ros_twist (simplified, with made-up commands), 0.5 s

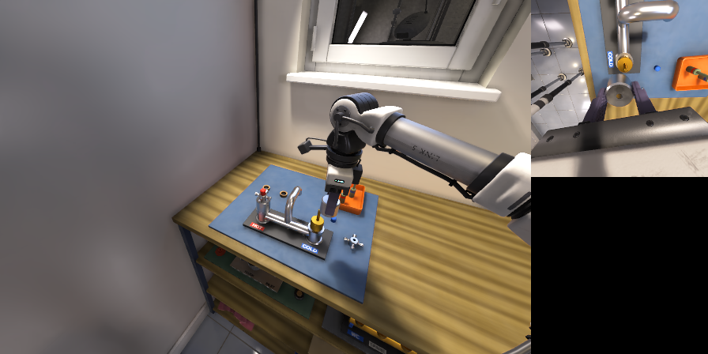R 653 -44 187, -1 0 -100, 100 -6 -1, 44. Base. Camera 255 22 526, 79 20 -58, 25 -97 0

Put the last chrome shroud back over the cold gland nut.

twist: {linear: {x: 0.032, y: 0.031, z: -0.081}, angular: {x: 0.00, y: 0.00, z: 0.00}}
gripper: {position: 0.034}
cmd_vel: {linear: {x: 0.000, y: 0.000}, angular: {z: 0.000}}
